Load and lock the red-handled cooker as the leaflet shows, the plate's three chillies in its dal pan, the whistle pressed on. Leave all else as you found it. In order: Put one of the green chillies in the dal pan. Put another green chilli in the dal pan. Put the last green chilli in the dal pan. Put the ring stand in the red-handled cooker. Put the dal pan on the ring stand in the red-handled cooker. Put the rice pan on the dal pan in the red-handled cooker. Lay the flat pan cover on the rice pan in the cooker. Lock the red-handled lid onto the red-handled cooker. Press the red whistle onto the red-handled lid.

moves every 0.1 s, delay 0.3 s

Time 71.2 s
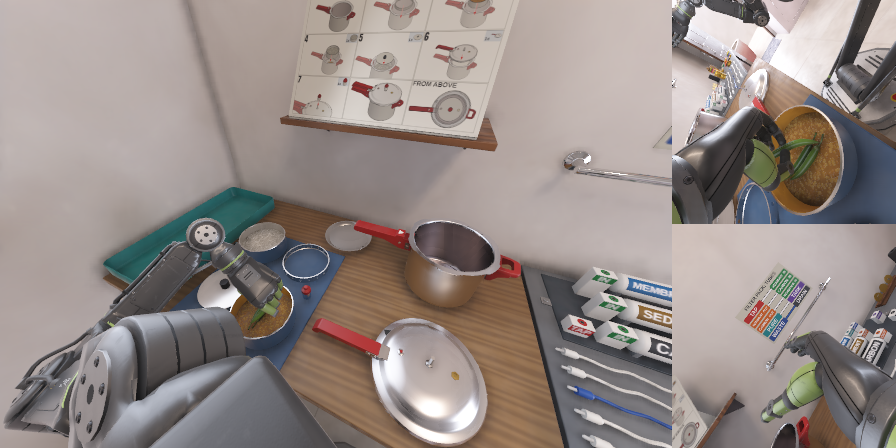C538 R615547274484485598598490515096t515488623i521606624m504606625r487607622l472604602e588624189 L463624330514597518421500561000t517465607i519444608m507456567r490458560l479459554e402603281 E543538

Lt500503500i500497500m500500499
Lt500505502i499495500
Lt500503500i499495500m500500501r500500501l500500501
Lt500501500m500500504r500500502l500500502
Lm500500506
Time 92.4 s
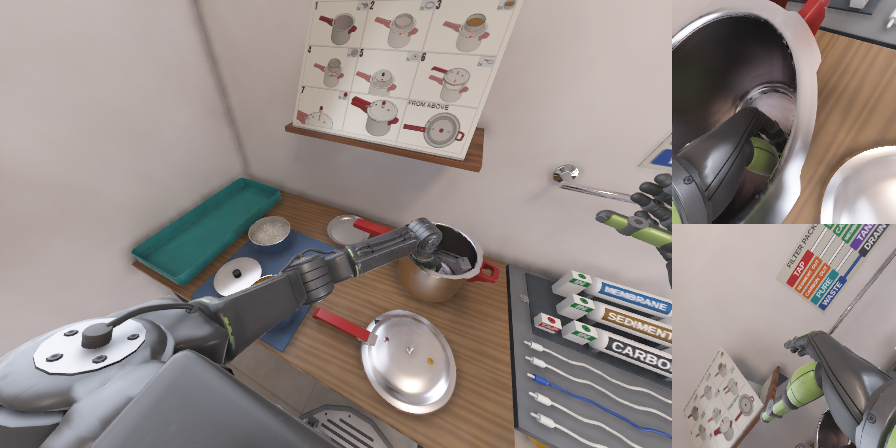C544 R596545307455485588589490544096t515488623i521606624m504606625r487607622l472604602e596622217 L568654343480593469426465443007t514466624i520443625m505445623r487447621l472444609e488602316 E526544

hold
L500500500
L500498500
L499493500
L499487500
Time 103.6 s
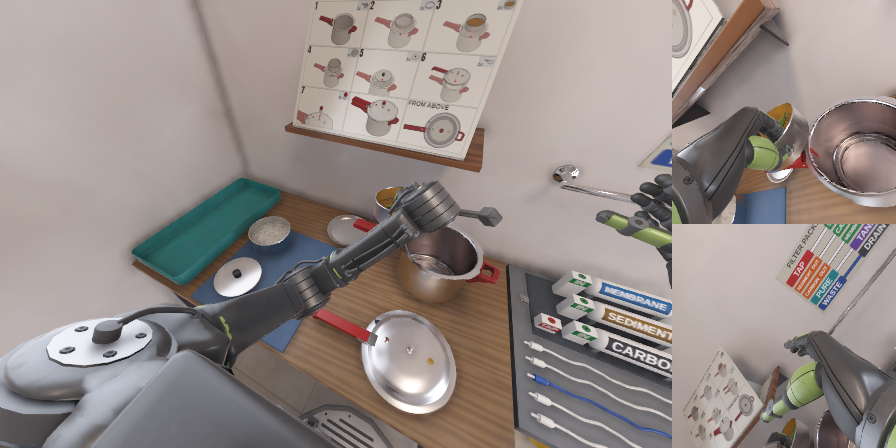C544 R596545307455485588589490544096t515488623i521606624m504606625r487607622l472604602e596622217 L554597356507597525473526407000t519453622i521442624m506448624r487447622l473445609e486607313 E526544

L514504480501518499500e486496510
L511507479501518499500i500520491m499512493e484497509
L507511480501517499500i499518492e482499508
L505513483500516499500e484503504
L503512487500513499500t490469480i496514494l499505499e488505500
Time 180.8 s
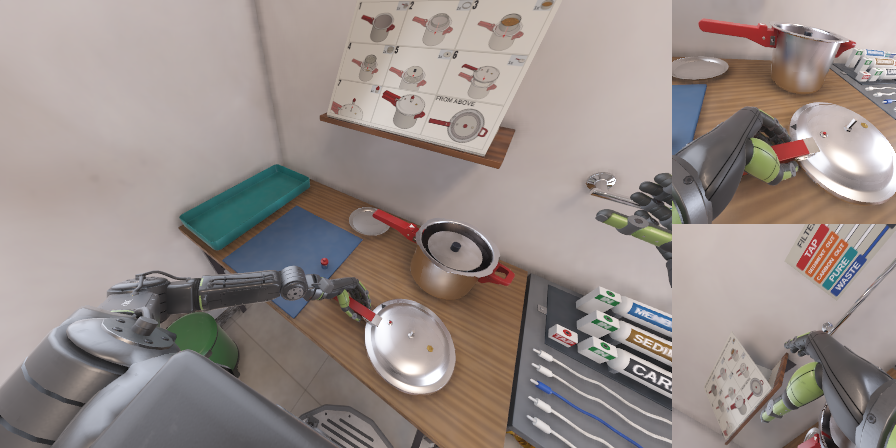C544 R597545307455485588589490544096t515488623i521606624m504606625r487607622l472604602e597622218 L522654326556571457440500420028t515480624i521437626m504437626r487439622l472432609e409603304 E526544

Lt507448469i499530484m501516492
Lt508448469i499533484m501519492r500503500l500503500
Li499535483m501520491r500504500
hold
L500496499m501521490
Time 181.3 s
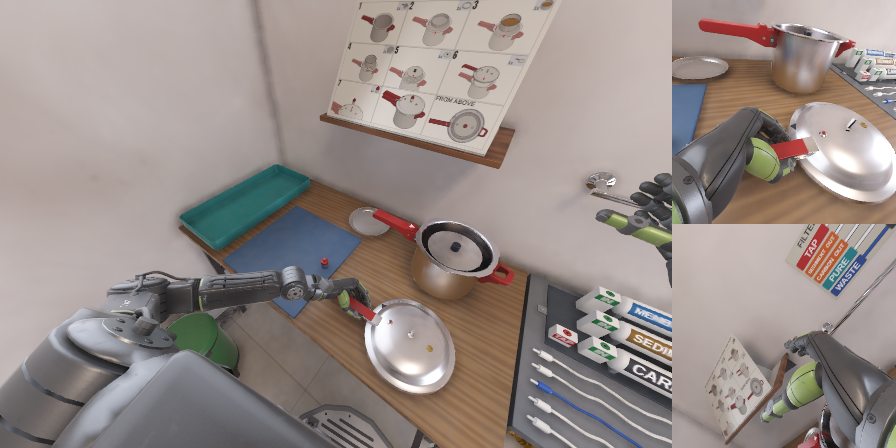C544 R597545307455485588589490544096t515488623i521606624m504606625r487607622l472604602e597622218 L522654326556571457440500420021t515472623i520437625m504436625r487440622l472439609e409603304 E526544

L499493499
L499486499499500498500
L499480499498500497500
L500472499496500496500
L500464498496500495500
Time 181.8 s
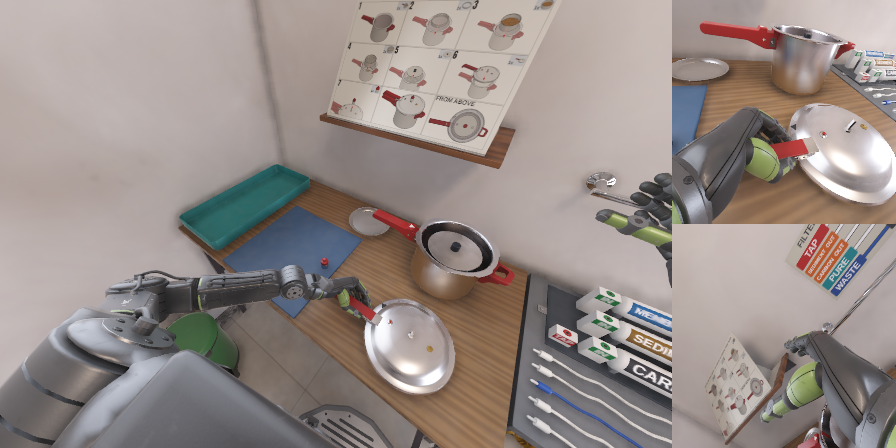C544 R597545307455485588589490544096t515488623i521606624m504606625r487607622l472604602e597622218 L522652325557570457440500420021t514473623i521437626m503436625r487444622l472442609e409603304 E526544

L501455496497499496500e491484505
L502449493499498498500e493485504
L504447493499497498500i499536481
L507448496499497498500
L512450502499495498500
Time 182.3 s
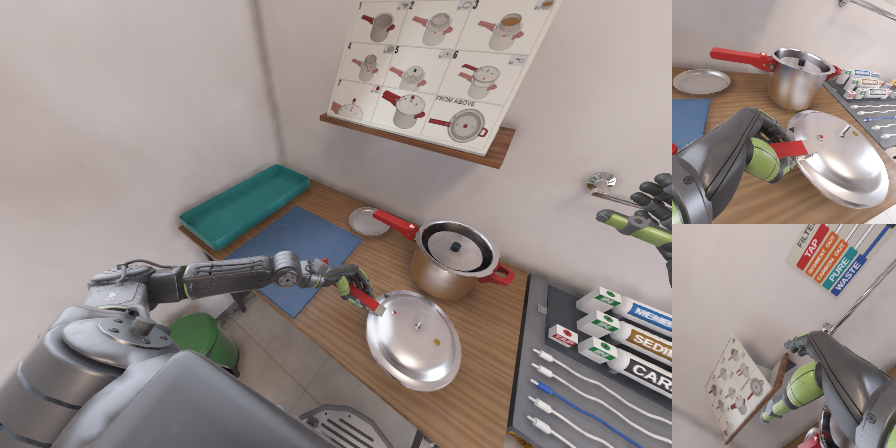C544 R597545307455485588589490544096t515488623i521606624m504606625r487607622l472604602e597622217 L522634324561565455441499419021t515472623i520436626m502437625r487444622l472442609e405597306 E526544

L518454509499493499500
L525465519499490499500
L530476526500487498500
L530486529500484498500t508447468m502518492l501503499
L526495530500482499500t511443466i499521488m502513493
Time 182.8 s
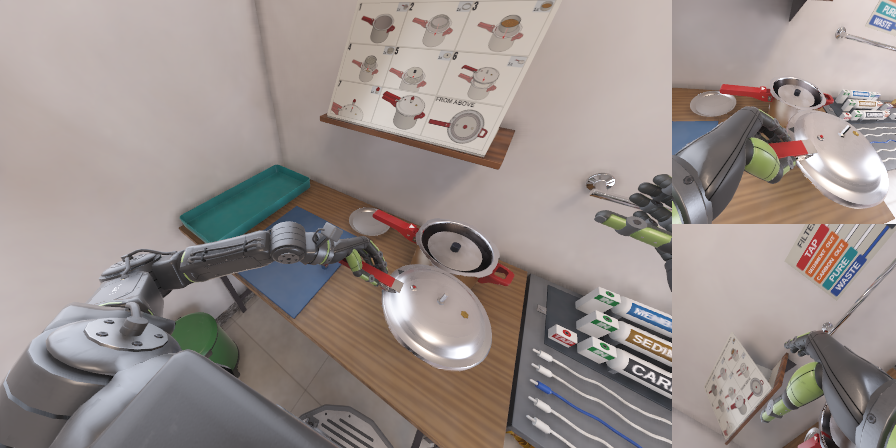C544 R597545307455485588589490544096t515488623i521606624m504606625r487607622l472604602e597623217 L529609326565566461449499414021t515473623i521437626m502437625r487444622l472442609e409595312 E526544

L519500525501483499500i499518489m502511494l500504499
L510502517502486499500
L503502509501490499500t512442466i499521489r500501499l498501500
L500502505
L499501504501496500500m502513493l498499500
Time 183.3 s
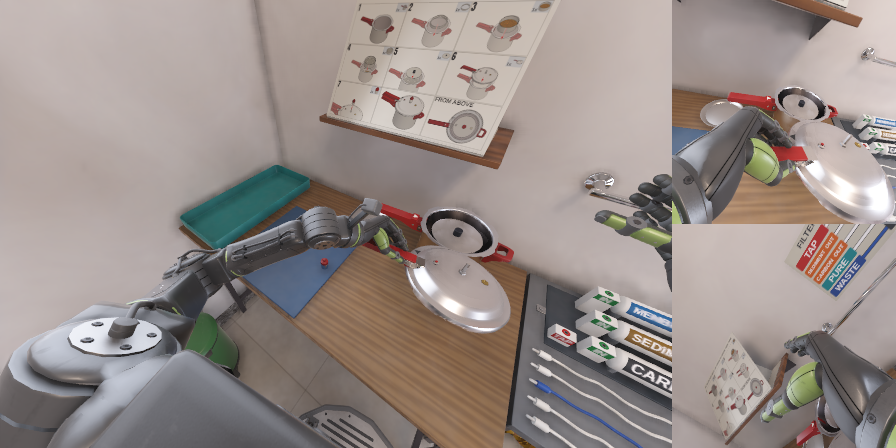C544 R597545307455485588589490544096t515488623i521606624m504606625r487607622l472604602e596623218 L542604338572564475468499405019t512477623i520445623m503441624r487443622l473443609e429604318 E526544

hold
hold
Ll500501500
hold
Ll501502500
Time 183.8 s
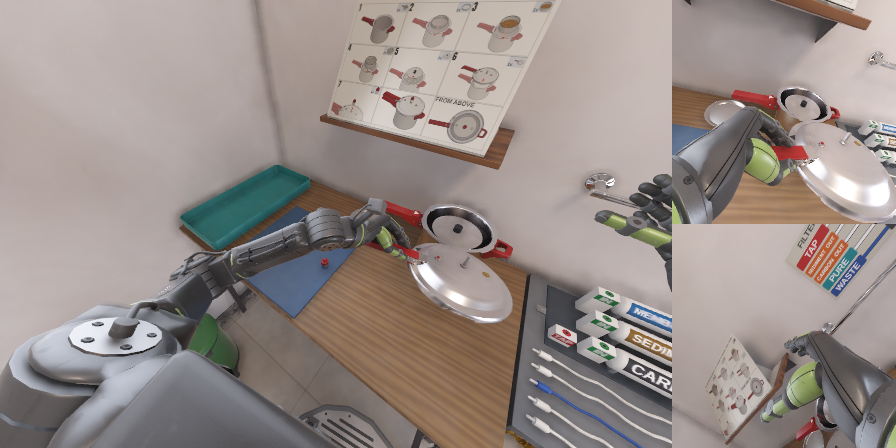C544 R597545307455485588589490544096t515488623i521606624m504606625r487607622l472604602e597623218 L543604339573564478472499404019t514477623i521445624m505441624r487444622l471442609e432605318 E526544

hold
L498501501
L497501499
L497502497
L496501494t508445467i498524486m499515492r500502499l499500500
L494502487t504451470i498531483m499520490r501503499l499500500
L491503482
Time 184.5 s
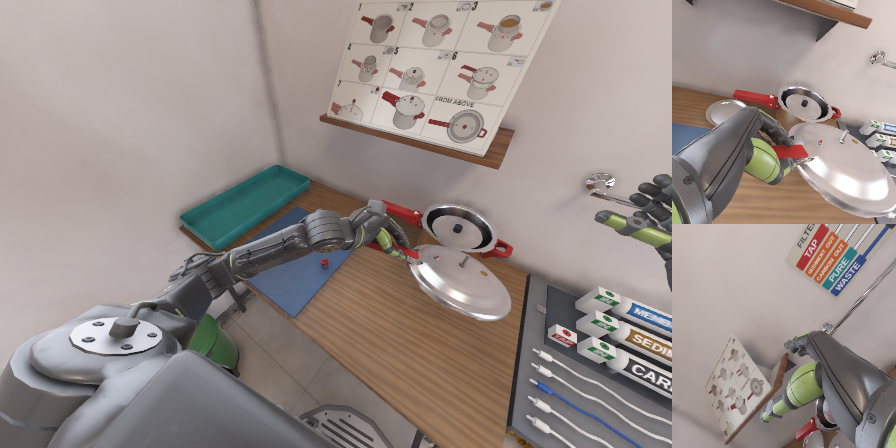C544 R597545307455485588589490544096t515488623i521606624m504606625r487607622l472604602e596623217 L542604339573565479473499404018t517473623i522442625m506438625r487443622l473443609e431606317 E526544

L489506479
L488510479500500497500t501456471i499524487m507531484r502516493l501503499e483505486
L487514482501502496500t500458473i499522489m508532483r503517492
L485518488502505495500
L483522494503508493500t499457472m506533481r503517492l500501500
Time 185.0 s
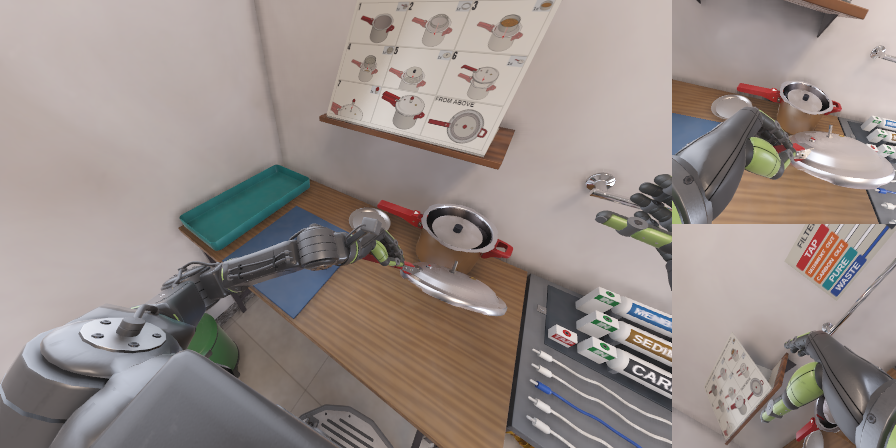C544 R597545307455485588589490544096t515488623i521606624m504606625r487607622l472604602e596623217 L539608331573565481475500403005t521462621i520449623m498434627r486440623l472443609e428608313 E526544

R499499499 L481525498504510492500
L480525500505510492500
L481525501505510492500t497456471m504534480r504517491
L483526500504510492500t504459469i498526485m500511496r503510496l500502500
L485528500504509494500t507466474i498533482m500498506r500498502
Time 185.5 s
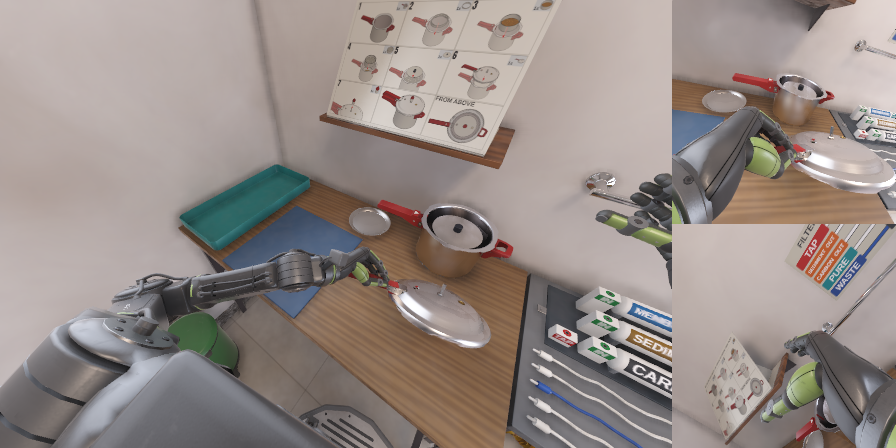C544 R597545307455485588589490544096t515488623i521606624m504606625r487607622l472604602e597622217 L530620326576560475463508407000t521461621i520455621m503438627r485443623l473445609e412606304 E526544

L489525499503506496500t499510507i500503500m499487512r498492506
L495514499t499509507i500504500
Lt499507505
Lt501485493i498517493m500498501r500498501
L500499499t504468481i497526488m501506496
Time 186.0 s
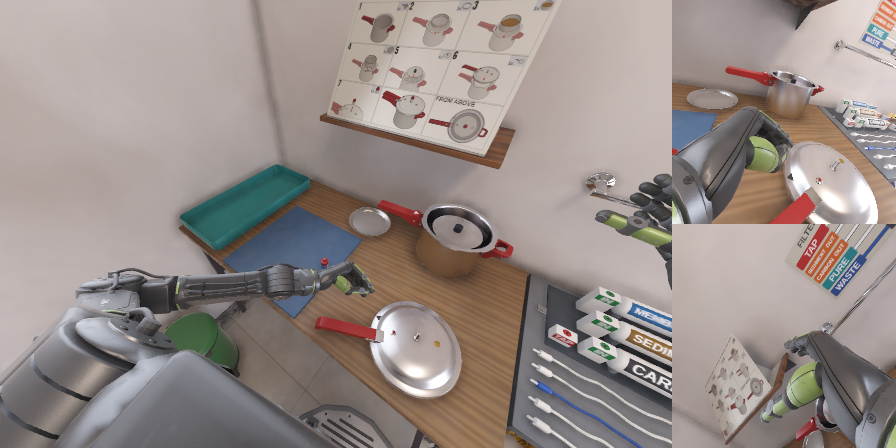C544 R597545307455485588589490544096t515488623i521606624m504606625r487607622l472604602e597622217 L523634327578554467451518415000t517452620i521445626m505460619r488452620l473447609e402598302 E526544

Lt503475487i498520491m500505497
Lt501485493i500515494m499503499
Lt500495497i499510496m499500500
Lt499504500i499505498m500497501
Lt499505500i499503499m500497501
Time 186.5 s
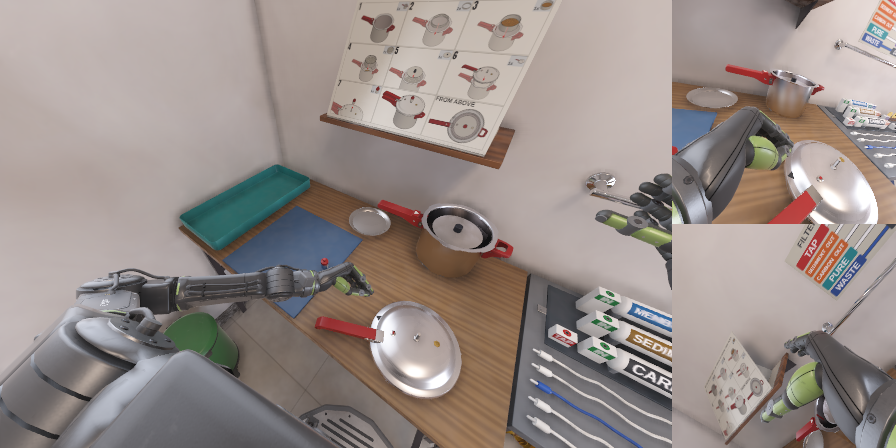C544 R597545307455485588589490544096t515488623i521606624m504606625r487607622l472604602e597622218 L523634327578554467451518415000t516452622i522446627m505453624r488449621l473447609e402598302 E526544

L506497501502499501500t499506501i500501500m499495502r500497501l499498501
L515493504504498503500t498515502i501491502m499486503r499488501l498490502
L526489508507497506500t499522502i501482501m499482502r500482500l499482501
L537484513510495509500t499521501i500479500m500480500r500480500l500482500
L544483515511494510500t500514500i499484499m501486499l501488499
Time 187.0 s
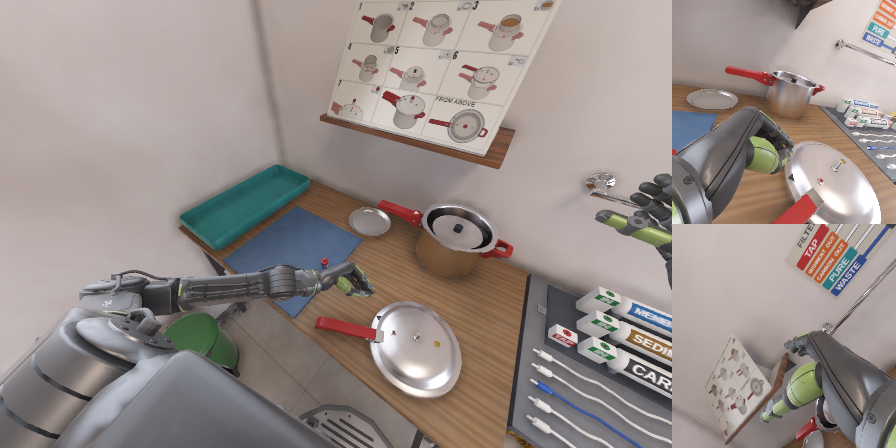C544 R597545307455485588589490544096t515488623i521606624m504606625r487607622l472604602e597622218 L524633328577555469452519415000t515458622i522447626m504450625r488448622l472446609e403599302 E526544

L545482516512494511500t500506500i499493498r500494500l501493499
L544483515512494511500i499499499
L544483515512494510500e560509519
L544484514512494511500t501499500
L544485515512494511500t501499501i500501500
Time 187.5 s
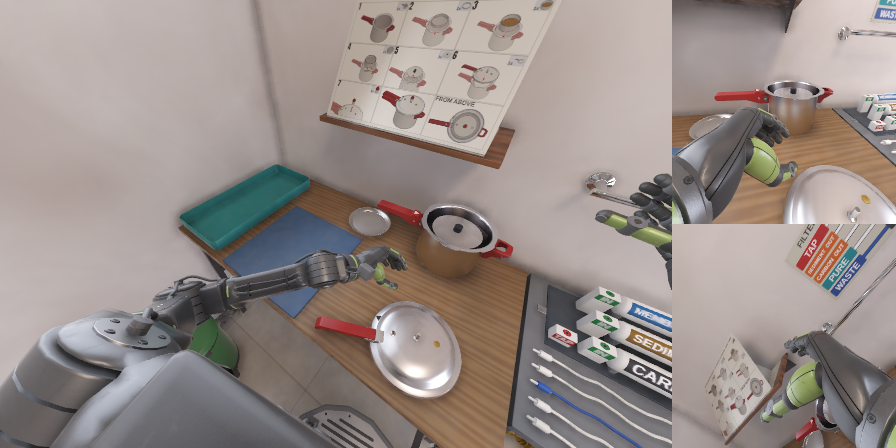C544 R597545307455485588589490544096t515488623i521606624m504606625r487607622l472604602e596622218 L546626336568572488456528415040t514481624i522425626m504427625r487426622l472426609e424612307 E526544

L544486514512494511500
L543487514513494511500
L541490513513494510500
L539493513512494510500
L534496512512494510500e547481500
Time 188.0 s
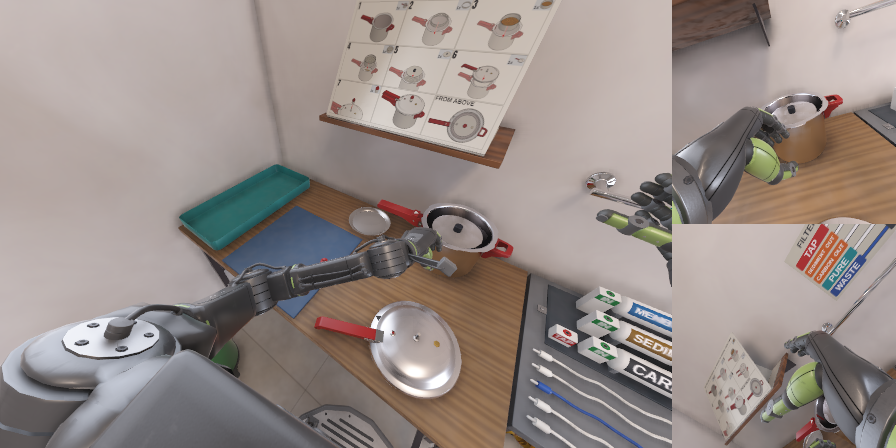C544 R597545307455485588589490544096t515488623i521606624m504606625r487607622l472604602e596622218 L570619345552585513458538417039t515480625i521426626m504427625r487427622l473424609e458613315 E526544

L529500510511495510500
L523503507509496508500
L515504504507497506500e523488497
L507502503505498503500e512489501
Le504492504
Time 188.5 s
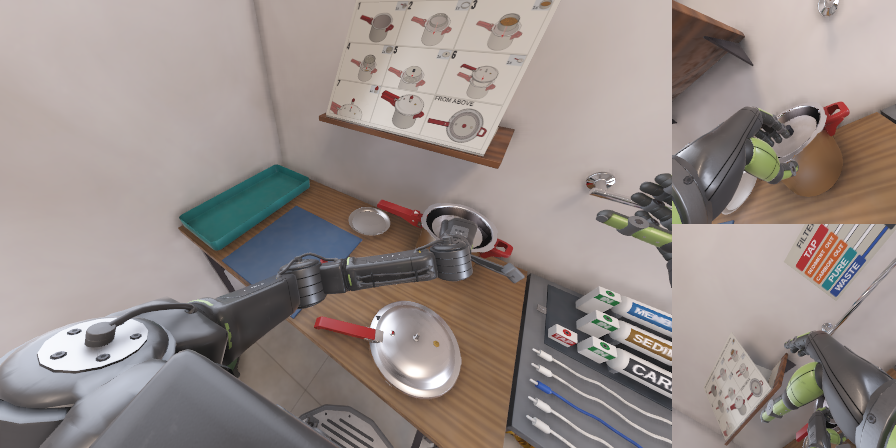C544 R596545307455485588589490544096t515488623i521606624m504606625r487607622l472604602e596622217 L588617353532588536458547423039t515480625i521426626m504427625r487427622l473424609e485604316 E526544

hold
hold
L499499499500500500500
hold
hold
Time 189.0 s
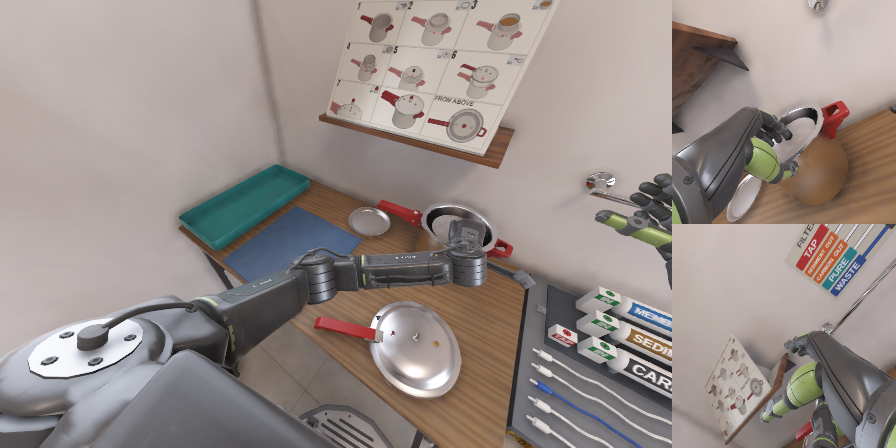C544 R596545307455485588589490544096t515488623i521606624m504606625r487607622l472604602e596622218 L592618354528587542458550424039t515480625i521426626m504427625r487427622l473424609e491600316 E526544

hold
hold
L497498500
hold
L498499500
hold
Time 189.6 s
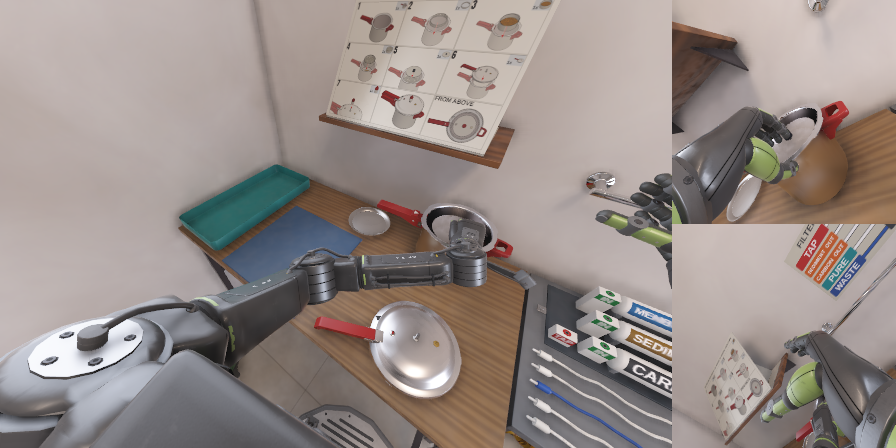C544 R596545307455485588589490544096t515488623i521606624m504606625r487607622l472604602e596622217 L592619354528587542458550424039t515480625i521426626m504427625r487427622l473424609e491600316 E526544

hold
L498503499e499498502
L498508499e498497503
L498513499e497497504
L498515498500501500500e497500501
L498513499e498503498
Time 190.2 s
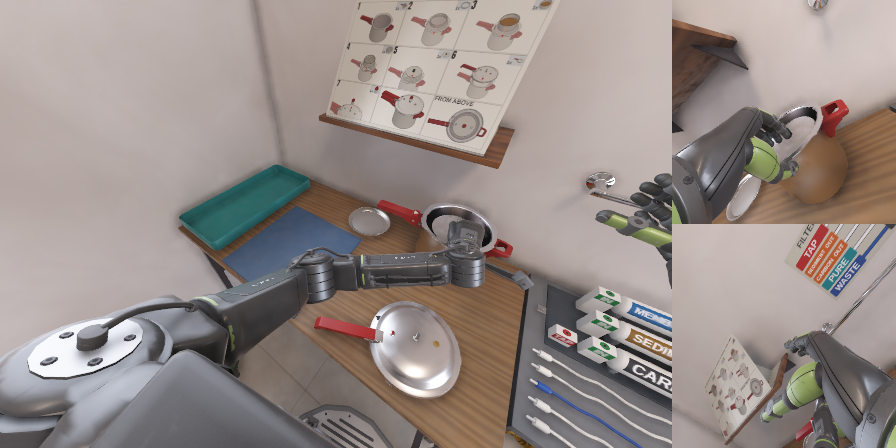C544 R596545307455485588589490544096t515488623i521606624m504606625r487607622l472604602e596622218 L591620354527587542458550424039t515480625i521426626m504427625r487427622l473424609e490600316 E526544

L498509499e499503498
L497505497
L496502495
L496500493
L496499493
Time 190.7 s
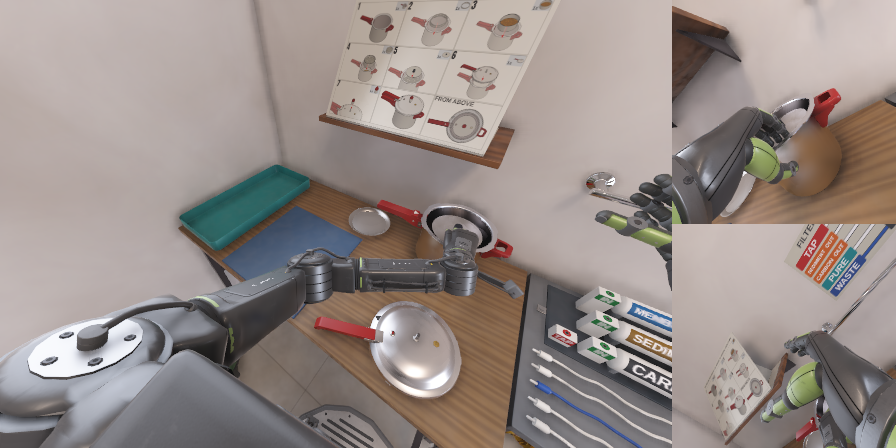C544 R596545307455485588589490544096t515488623i521606624m504606625r487607622l472604602e596622217 L591627354528587542457550425039t515480625i521426626m504427625r487427622l473424609e489600316 E526544

L495499493
L495499491i499502499
L495499490i499504499
L495498489i499506499
L496498490i500507499l500503500
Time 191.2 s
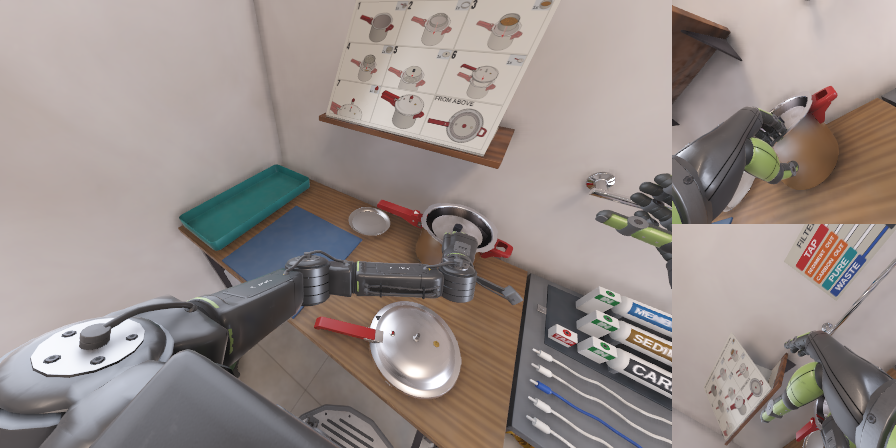C544 R596545307455485588589490544096t515488623i521606624m504606625r487607622l472604602e596622217 L589627351528587542457550425041t515480625i522422626m504426625r487426622l473423609e488602316 E526544

L497499491i500508499m500502500r500502499
L498499493i500508498m500502499l500503500
Li500509498r500503499
Lm500502499l500503500
Li500509499m500502500r501503499
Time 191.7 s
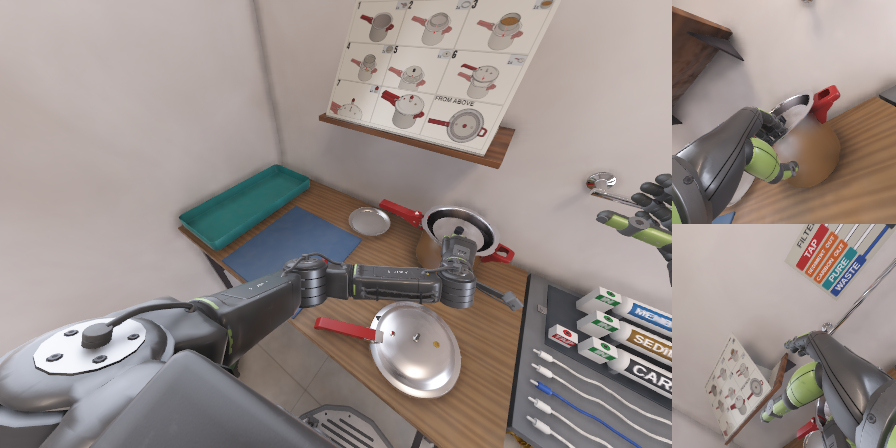C544 R596545307455485588589490544096t515488623i521606624m504606625r487607622l472604602e596622217 L587627348527587542457550425041t515480625i521423626m504425626r487424622l472423609e486603315 E526544

hold
Li501509499r501503499l500503501
L499499495r500503499
L498499493i501509498
L497499491i500509498
L496499488i500509498m500501499r500503500
L495499486l500503500
L494499484
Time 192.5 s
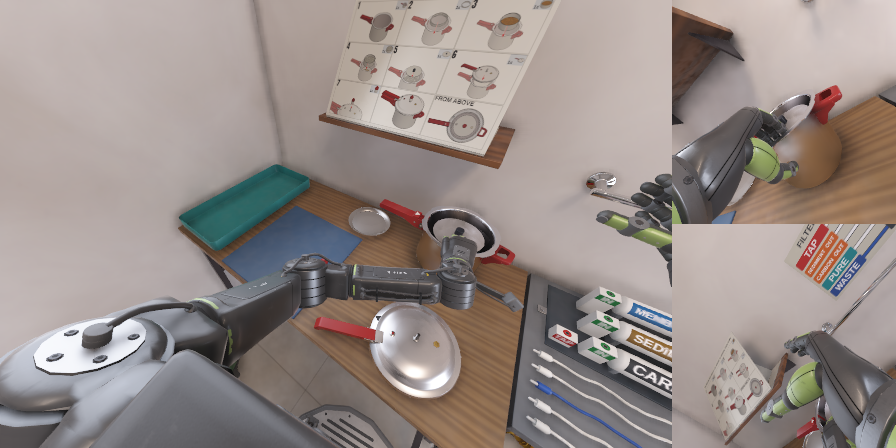C544 R596545307455485588589490544096t515488623i521606624m504606625r487607622l472604602e596622217 L587627347527587542457550425039t515480625i521426625m504427625r488426621l472424610e486603315 E526544

L493500482i500508499l500503499
L493500482e496504499
L493500482e496503499
L492499482i500507499l500501500e497504498
L492499482i499506499m500500501
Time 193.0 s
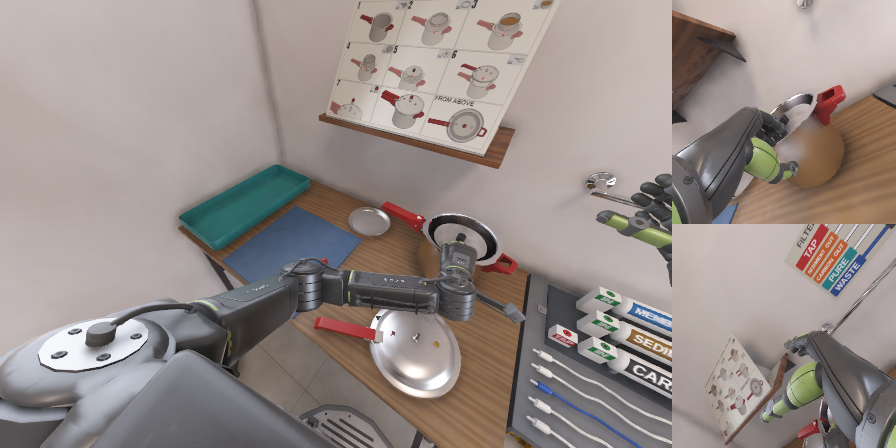C544 R596545307455485588589490544096t515488623i521606624m504606625r487607622l472604602e596622217 L584627341527587542457550425037t515480625i521428625m504428625r488426622l472425609e484605314 E526544

L492500482m500499501r499503499
L493500482i500505499r499504499
L494500485i500505499
L495500488
L496500490
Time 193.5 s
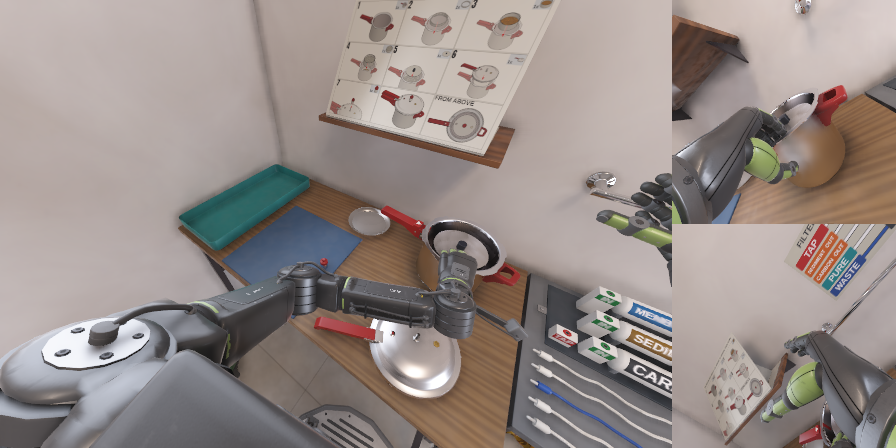C544 R596545307455485588589490544096t515488623i521606624m504606625r487607622l472604602e596622217 L581627334528586542457550425038t515480625i520428625m504427626r487425622l472424609e482607314 E526544

L496500492i500505499r501505499l501501500
Li500504499
hold
L499499497i501504499r500506498
L500499499
